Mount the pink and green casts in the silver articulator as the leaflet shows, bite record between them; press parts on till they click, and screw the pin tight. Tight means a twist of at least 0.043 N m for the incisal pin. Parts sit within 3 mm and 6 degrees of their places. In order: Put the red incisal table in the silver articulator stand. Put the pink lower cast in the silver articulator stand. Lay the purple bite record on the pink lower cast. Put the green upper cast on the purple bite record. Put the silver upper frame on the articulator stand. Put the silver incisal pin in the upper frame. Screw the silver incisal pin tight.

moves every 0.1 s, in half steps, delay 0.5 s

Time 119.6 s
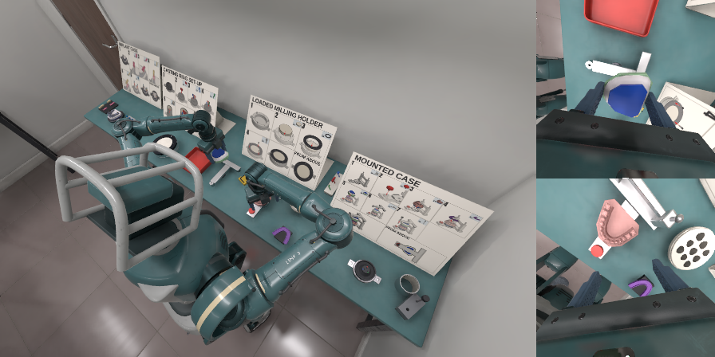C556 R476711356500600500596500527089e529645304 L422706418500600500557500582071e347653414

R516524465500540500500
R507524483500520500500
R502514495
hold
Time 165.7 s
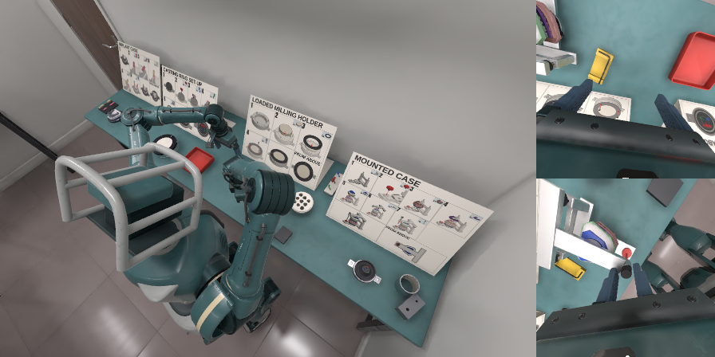C556 R459703359501600500516500401026e493603309 L436699417499600499419500558110e361644419

R499500498500394500500
R499500498497394499500
R500502500497396499500e519530506
R500502500500394500500
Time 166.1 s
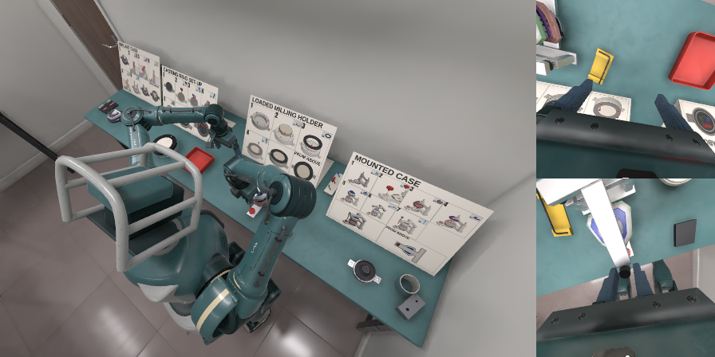C556 R459703358500600499581500441026e503611311 L436699417499600499419500558110e361644419

R500500500500394500500
R500500500497394499500
R500500500497394499500
R500500500498396501500e513522503
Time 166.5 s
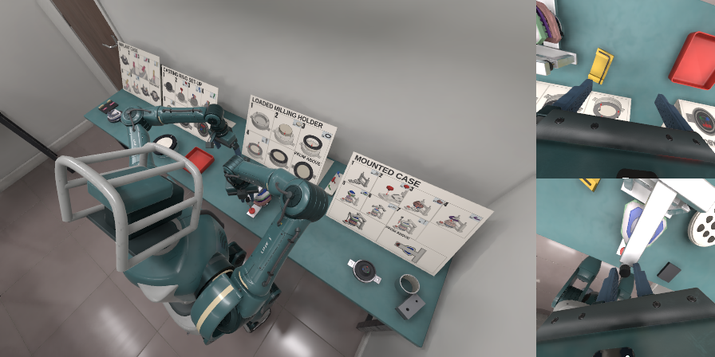C556 R459703358500600499600500505026e509619312 L436699417499600499419500558110e361644419

R500502500498396501500
R500502500500394500500
R500500500500396500500
R500500500499394498500
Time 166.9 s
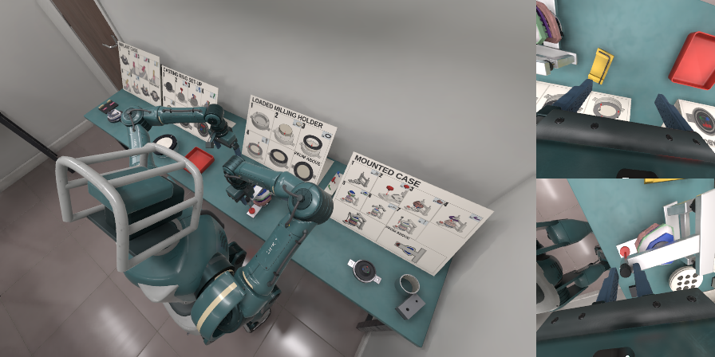C556 R459703358501600499560500580026e513625313 L436699417499600499419500558110e361644419

R499500498497394499500
R497500499497392499500e506518504
R500500500498406501500
R500502500498428501500
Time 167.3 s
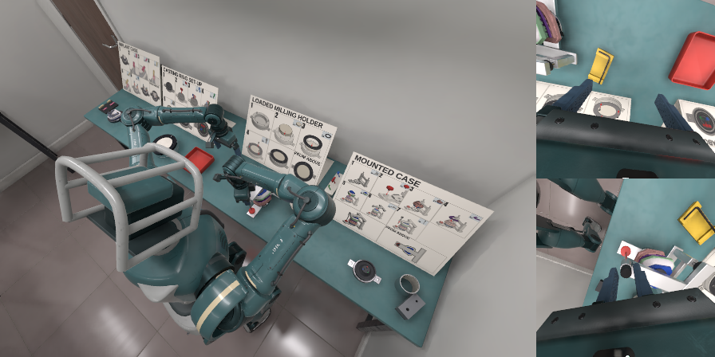C556 R459703359501600499487501599026e516631314 L436699417499600499419500558110e361644419

R500500500500454500483
R500500500500478500500
hold
hold
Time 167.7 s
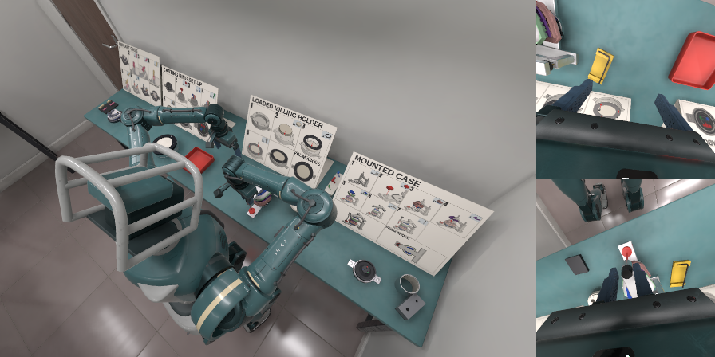C556 R459703358502600499427502569026e517636315 L436699417499600499419500558110e361644419

hold
R503500501500500500493
R503500501500512500500
R503500501502534499500
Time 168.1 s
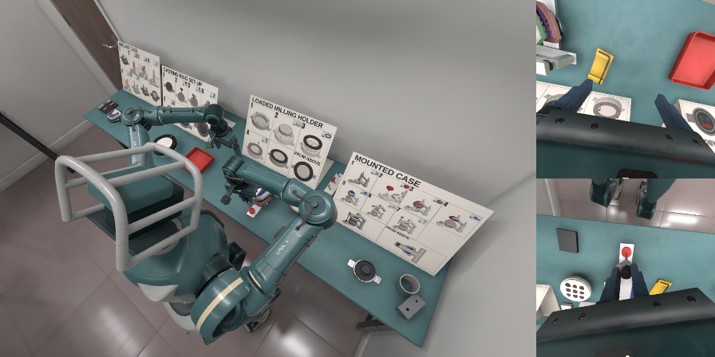C556 R459703358501600500404501529019e518638315 L436699417499600499419500558110e361644419

R503500501501562497500
R503500501502590499500e490476498
R503500501502606499500
R503500501502610499500
R503500501502612499500
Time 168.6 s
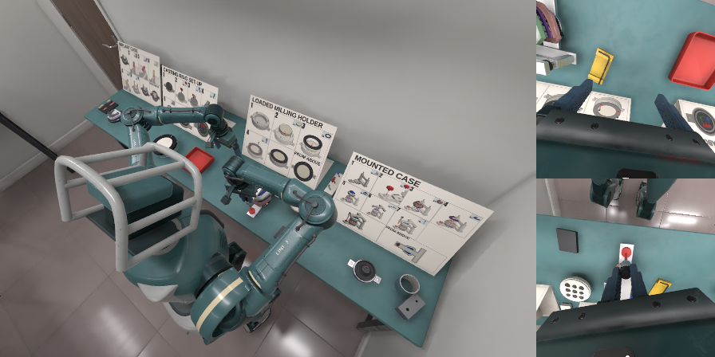C556 R459703358501600500405501531016e518638315 L436699417499600499419500558110e361644419

R503500501502612499500e487470497
R503500501502610499500
R503500501502610499500
R503500501502614499500e484468495
